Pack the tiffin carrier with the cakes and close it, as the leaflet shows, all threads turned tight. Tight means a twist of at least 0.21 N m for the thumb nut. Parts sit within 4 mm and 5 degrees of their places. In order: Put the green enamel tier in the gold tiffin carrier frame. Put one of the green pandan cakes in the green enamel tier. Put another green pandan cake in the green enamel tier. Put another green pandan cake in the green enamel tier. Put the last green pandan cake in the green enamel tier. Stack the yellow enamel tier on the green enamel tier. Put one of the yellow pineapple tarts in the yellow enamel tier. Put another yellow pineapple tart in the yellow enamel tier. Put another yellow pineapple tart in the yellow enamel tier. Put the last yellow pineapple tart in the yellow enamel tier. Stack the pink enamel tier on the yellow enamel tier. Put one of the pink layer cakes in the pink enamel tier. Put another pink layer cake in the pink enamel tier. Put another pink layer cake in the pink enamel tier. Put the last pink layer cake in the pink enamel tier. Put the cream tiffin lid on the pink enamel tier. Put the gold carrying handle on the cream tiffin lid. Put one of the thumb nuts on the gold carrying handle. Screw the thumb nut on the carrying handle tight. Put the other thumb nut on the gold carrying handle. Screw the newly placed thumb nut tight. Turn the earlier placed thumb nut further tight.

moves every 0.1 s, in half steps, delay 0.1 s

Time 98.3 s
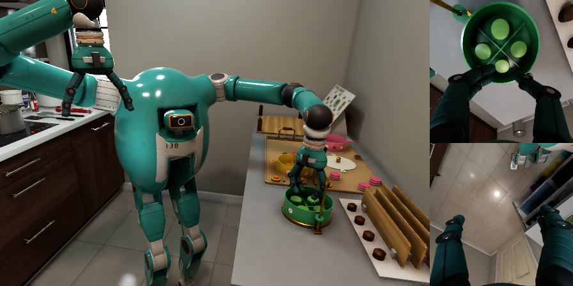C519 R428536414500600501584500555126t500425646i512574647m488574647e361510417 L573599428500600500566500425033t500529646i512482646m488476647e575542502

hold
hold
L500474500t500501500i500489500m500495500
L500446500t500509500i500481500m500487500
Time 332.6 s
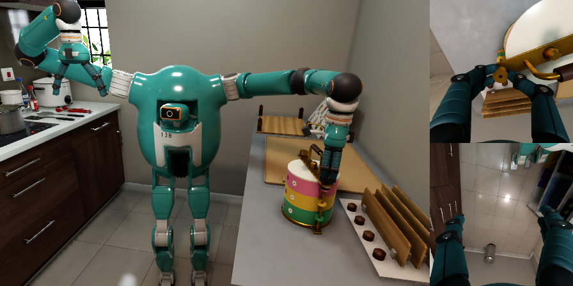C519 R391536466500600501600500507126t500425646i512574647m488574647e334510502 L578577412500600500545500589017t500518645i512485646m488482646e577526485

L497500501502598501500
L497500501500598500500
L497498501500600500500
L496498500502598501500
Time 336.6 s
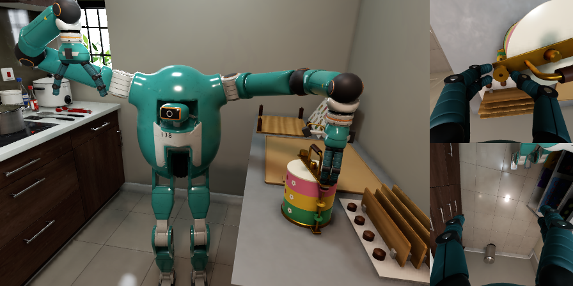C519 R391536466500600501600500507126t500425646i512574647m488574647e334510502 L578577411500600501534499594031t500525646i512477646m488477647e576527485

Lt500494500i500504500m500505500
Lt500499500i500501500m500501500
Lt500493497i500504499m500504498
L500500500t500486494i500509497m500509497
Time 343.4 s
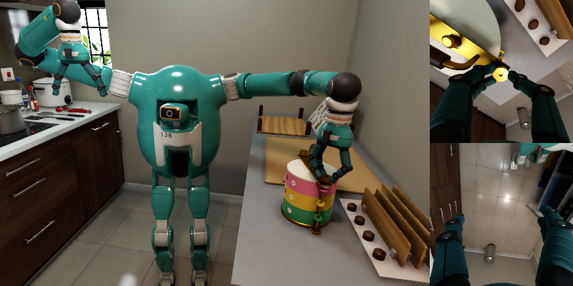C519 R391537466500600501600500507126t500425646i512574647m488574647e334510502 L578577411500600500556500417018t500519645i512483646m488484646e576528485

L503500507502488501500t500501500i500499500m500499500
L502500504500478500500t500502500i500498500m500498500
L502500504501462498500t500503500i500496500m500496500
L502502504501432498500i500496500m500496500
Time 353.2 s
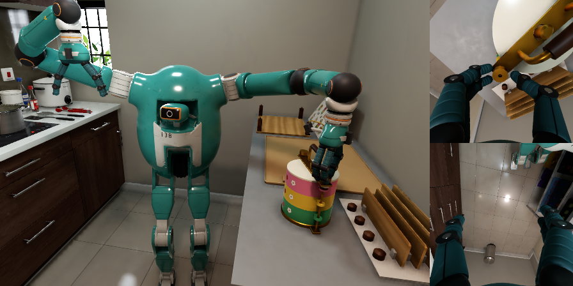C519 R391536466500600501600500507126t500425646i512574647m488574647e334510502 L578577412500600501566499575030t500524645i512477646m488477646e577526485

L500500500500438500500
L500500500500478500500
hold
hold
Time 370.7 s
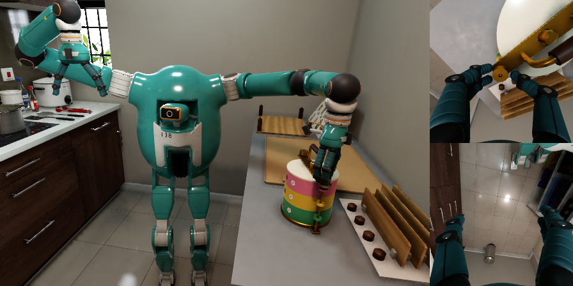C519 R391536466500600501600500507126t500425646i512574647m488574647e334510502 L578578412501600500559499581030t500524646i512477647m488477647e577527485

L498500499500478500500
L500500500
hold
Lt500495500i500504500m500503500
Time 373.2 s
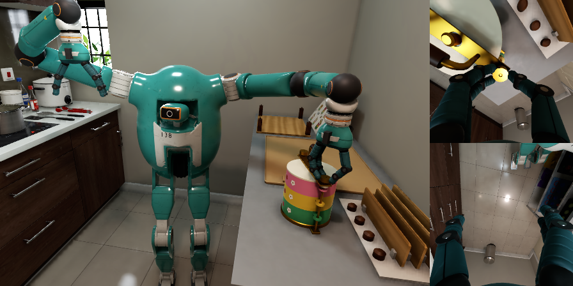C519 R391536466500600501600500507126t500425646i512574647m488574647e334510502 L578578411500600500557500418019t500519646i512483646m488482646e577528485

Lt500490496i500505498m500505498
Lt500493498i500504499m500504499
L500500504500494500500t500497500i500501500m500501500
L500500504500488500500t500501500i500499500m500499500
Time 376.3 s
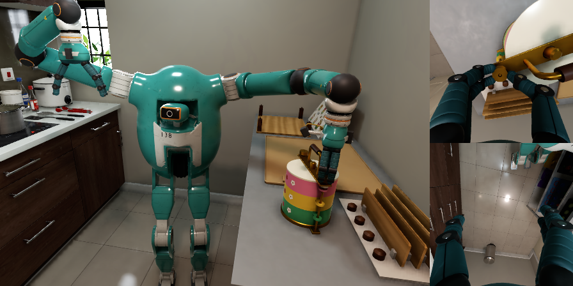C519 R391536466500600501600500507126t500425646i512574647m488574647e334510502 L578578412500600500547499588018t500518644i512482646m488483645e577526486

L498498499502596501500
L497498501500596500500
L497498501500598500500t500480491i500516494m500514495
L497498501500598500500t500481492i500514495m500513495
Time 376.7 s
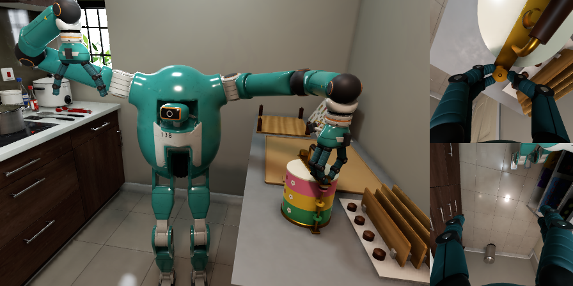C519 R391536466500600501600500507126t500425646i512574647m488574647e334510502 L578578411500600500593500536018t500518645i512483646m488483646e577527485

L496498502500598500500t500483493m500512496
L498498503502598501500i500513495m500511496
L498498503503596499500t500484493
L500498504501596498500t500484494i500512496m500510497
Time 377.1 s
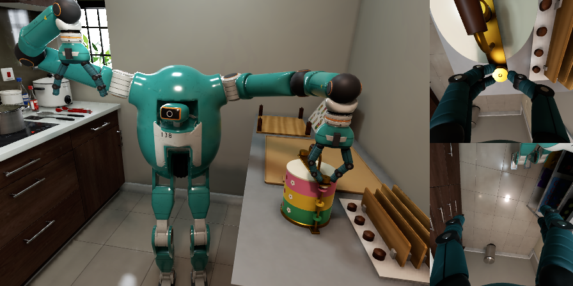C519 R391536466500600501600500507126t500425646i512574647m488574647e334510502 L578578411500600500593500464018t500518645i512483646m488483646e577528485

L500498504500590500500i500511496
L500498504500556500500t500485494
L500500504500520500500m500509497
Lt500486494i500510496m500508497
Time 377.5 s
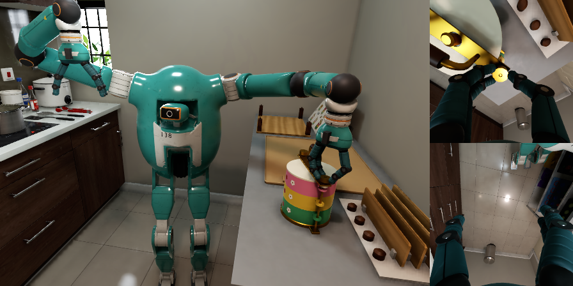C519 R391536466500600501600500507126t500425646i512574647m488574647e334510502 L577578411500600500557500418018t500519645i512483646m488483646e577528485

L501498505503500499500t500486495i500509497m500507498
hold
Lt500486495
L501500505500498500500t500490496i500506498m500505498
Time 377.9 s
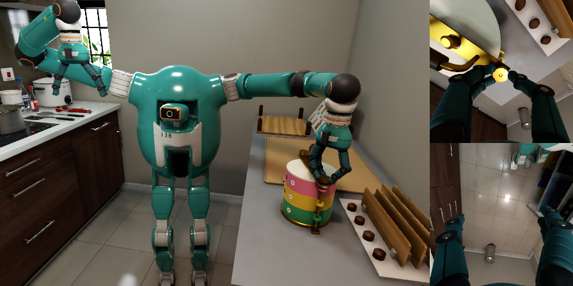C519 R391537466500600501600500507126t500425646i512574647m488574647e334510502 L577578411500600500555500416019t500519645i512483646m488483646e577528485

L501500505500494500500t500496499i500502499m500502499
L501500505500490500500t500501500i500499500m500499500
L502500504500478500500t500502500i500498500m500498500
L501500503503462499500t500503500i500496500m500496500
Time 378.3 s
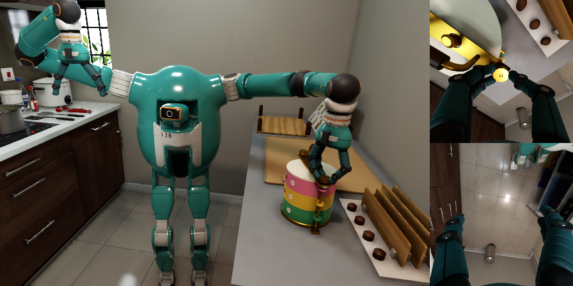C519 R391536466500600501600500507126t500425646i512574647m488574647e334510502 L577578411500600500557500418021t500521646i512483646m488483646e577528485

L501500503503434499500i500496500m500496500
L500500500500408500500t500502500
L500500500498394499500i500498500m500497500
L500500500498392499500i500498500
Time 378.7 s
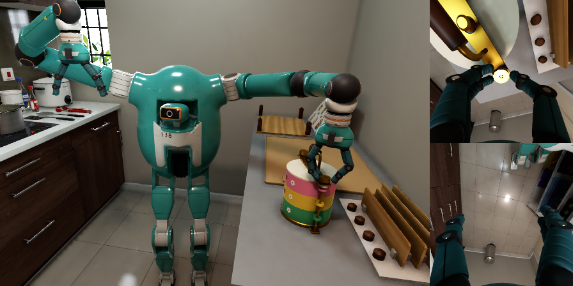C519 R391537466500600501600500507126t500425646i512574647m488574647e334510502 L578578412500600501589500454027t500524646i512479646m488479646e577528485

L500498500498394499500
L500500500500394500500e497490501
L500500500500394500500i500499501
L500500500500394500500
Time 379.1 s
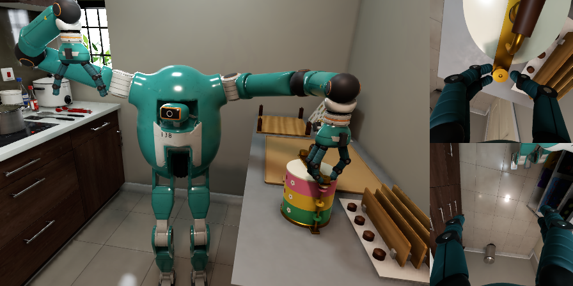C519 R391536466500600501600500507126t500425646i512574647m488574647e334510502 L577578412500600501595499533030t500524646i512477646m488477646e577527485

L500500500498394499500
L500500500498400499500
L500500500500438500500
L500500500500478500500
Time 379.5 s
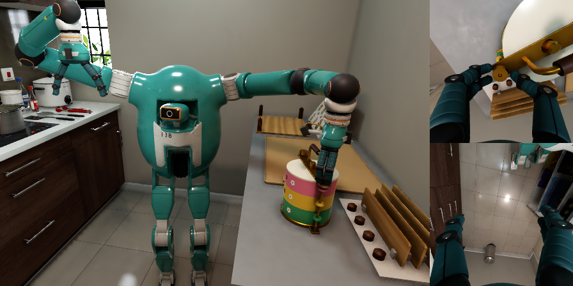C519 R391536466500600501600500507126t500425646i512574647m488574647e334510502 L577578412501600500544499590030t500524646i512476647m488477646e577526486

hold
hold
Lt500495500i500505500m500504501
Lt500494500i500506500
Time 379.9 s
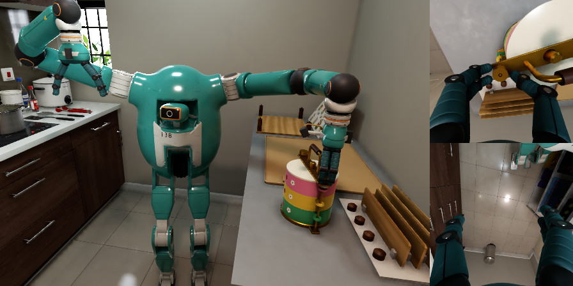C519 R391536466500600501600500507126t500425646i512574647m488574647e334510502 L577578412501600500535499594030t500524646i512476647m488477646e577526485

Li500506500m500505500
Lt500496499i500504499
Lt500490496i500508497m500508497
Lt500489496i500509497
L500500500500506500500t500490497
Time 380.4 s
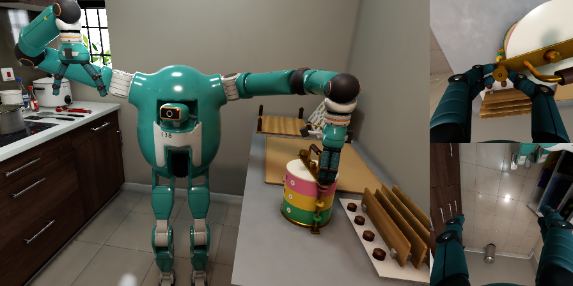C519 R391536466500600501600500507126t500425646i512574647m488574647e334510502 L577578412501600500535499594020t500519645i512481647m488482647e577526485

L500498500500542500500t500492498
L500498500500582500500i500507498m500505499
L500500500502598501500t500493498m500504499
L500498500502602501500t500494498i500506498
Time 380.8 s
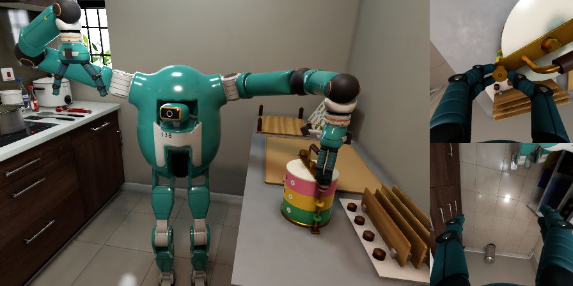C519 R391536466500600501600500507126t500425646i512574647m488574647e334510502 L577578412501600500563499578018t500518646i512482647m488483646e577527486

L500498500500602500500t500496498i500505499m500503499
L499500502500596500500t500497498i500504499m500502499
L499500502500560500500t500497499i500503499
Lt500496499i500503499
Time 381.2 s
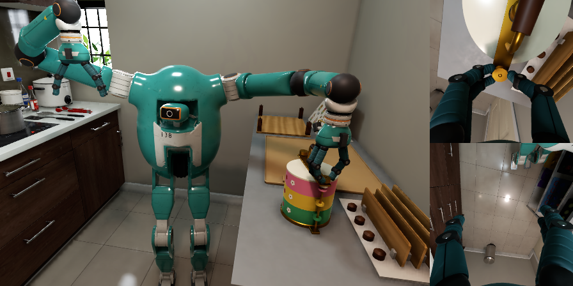C519 R391536466500600501600500507126t500425646i512574647m488574647e334510502 L578578412500600500599500514019t500518645i512482647m488482646e577527485

Lt500492498i500505499m500505499
Lt500490496i500507498m500507498
L499500502502500501500t500488495i500508497m500508497
Lt500481492i500513495m500514495
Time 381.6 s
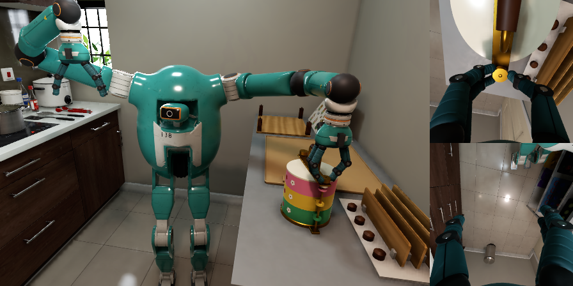C519 R391536466500600501600500507126t500425646i512574647m488574647e334510502 L578578412500600500600500505018t500518645i512483647m488482646e577528486

L499498502500500500500t500479490i500515494m500516494
Lt500478489i500516493m500517493
Li500516494
Lt500479490i500515494m500517494
Lt500478490i500516494
L497498501500502500500
L497498501500516500500
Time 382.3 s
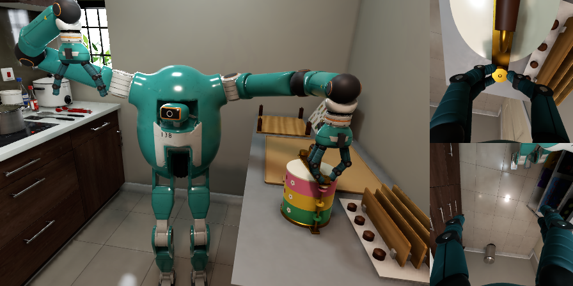C519 R391536466500600501600500507126t500425646i512574647m488574647e334510502 L578578412500600500600500505016t500517645i512484646m488483646e577528485

L497498501500530500500
L497498501500538500500
L497498501500538500500t500479490i500514494m500516494
L497498501500524500500
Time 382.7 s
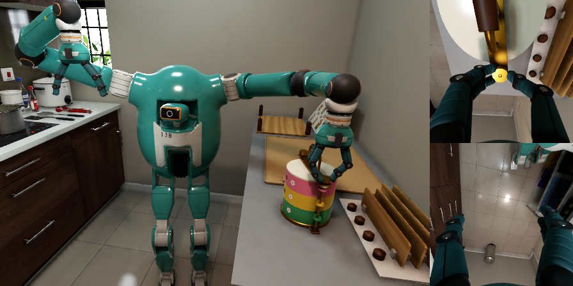C519 R391536466500600501600500507126t500425646i512574647m488574647e334510502 L578578411500600500598500483016t500517645i512484646m488483646e577528485

Lt500480491i500514495m500515494
hold
hold
L497498501501516498500
L497498501501532498500i500513495
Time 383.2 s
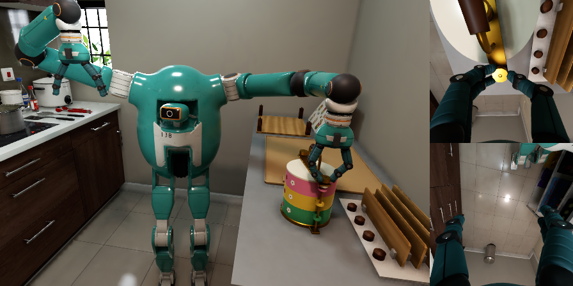C519 R391536466500600501600500507126t500425646i512574647m488574647e334510502 L578578411500600500597500476016t500517645i512484646m488483646e577528485

L497498501500540500500
L497498501500538500500
L497498501500522500500
L497498501500508500500
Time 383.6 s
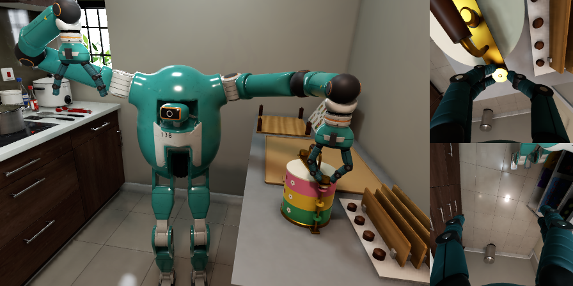C519 R391536466500600501600500507126t500425646i512574647m488574647e334510502 L578578411501600500587499452016t500517645i512484646m488483646e577528485

hold
hold
L499498502502530501500
L499498502502560501500
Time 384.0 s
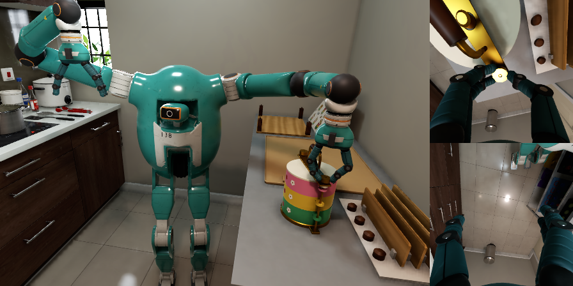C519 R391536466500600501600500507126t500425646i512574647m488574647e334510502 L578578411501600500586499448016t500517645i512484646m488483646e577528485

L497498501500572500500
L498498503500568500500
L498498503500542500500
L499498502500516500500
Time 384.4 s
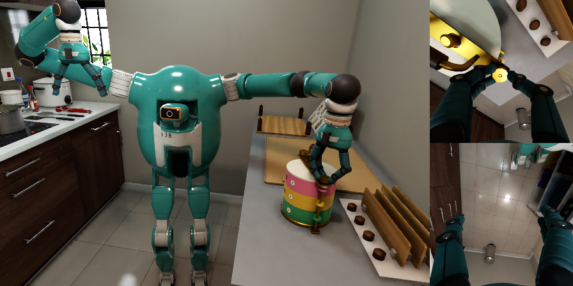C519 R391536466500600501600500507126t500425646i512574647m488574647e334510502 L578578411500600500552500415016t500517645i512484646m488483646e577529485

hold
hold
L500498504500496500500t500485494i500510497m500510497
L500498504500492500500t500495498i500503499m500504499
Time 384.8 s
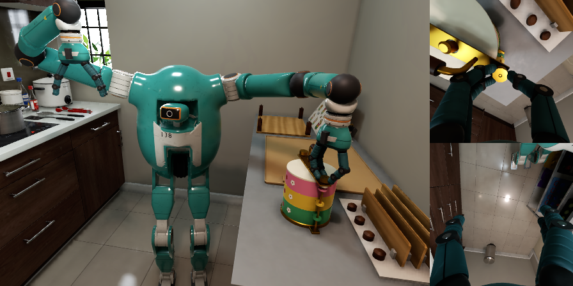C519 R391536466500600501600500507126t500425646i512574647m488574647e334510502 L578578411500600500547500412016t500517645i512484646m488484646e576529485

L499498506500480500500t500501500i500499500m500499500
L499498506500464500500t500502500i500498500m500498500
L500498504500440500500t500502500i500496500m500496500
L501500503500418500500t500502499i500495500m500495500
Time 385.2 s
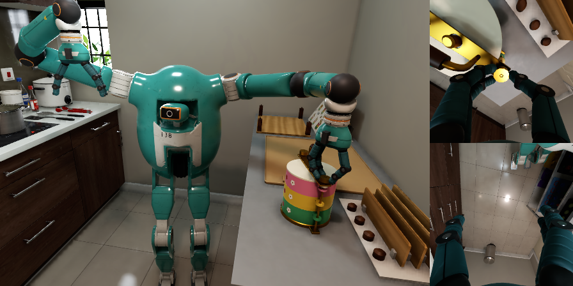C519 R391536466500600501600500507126t500425646i512574647m488574647e334510502 L577578412501600501560500420021t500521646i512484646m488483646e577528485

L500500500498408499500t500502499i500495500
L498500499498406499500t500502499i500496500m500497500e501490503
L500498500499406502500t500502500i500497500
L500500500499406502500
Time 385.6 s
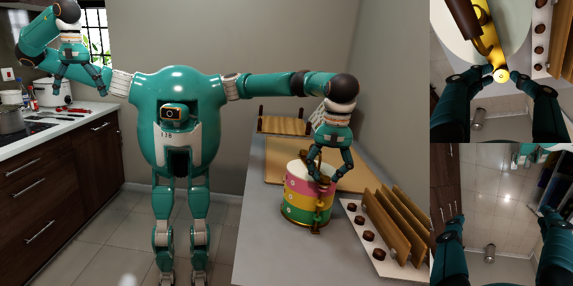C519 R391537466500600501600500507126t500425646i512574647m488574647e334510502 L577578412501600500596499473028t500524645i512478646m488478646e577527486

L500498500498408499500m500499500
L500500500500408500500
L500500500500406500500
L500500500500408500500
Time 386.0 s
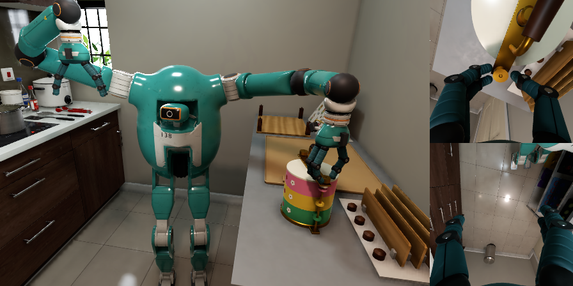C519 R391536466500600501600500507126t500425646i512574647m488574647e334510502 L577578412500600500591500542031t500525645i512477646m488477646e577527486

L500498500498408499500
L502500501498414499500
L500500500500446500500
L500500500500480500500
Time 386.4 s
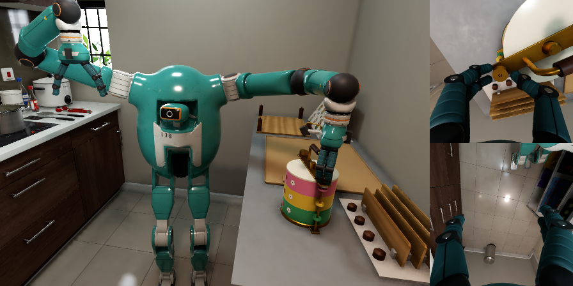C519 R391536466500600501600500507126t500425646i512574647m488574647e334510502 L577578412501600500544500590031t500525645i512477646m488477646e577526486

hold
hold
Lt500496500i500504500m500504500
hold
